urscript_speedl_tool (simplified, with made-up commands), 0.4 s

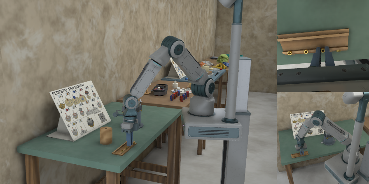R -39 604 1562, -1 100 0, 39 0 92, 10. Base. Camera 1450, 0 21 98, 100 -1 0

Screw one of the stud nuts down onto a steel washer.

speedl(in_tool([0.009, 0.024, -0.085, 0.00, 0.00, -0.24]), a=5)
rq_move(235)
set_base([0.000, 0.000, 0.000])
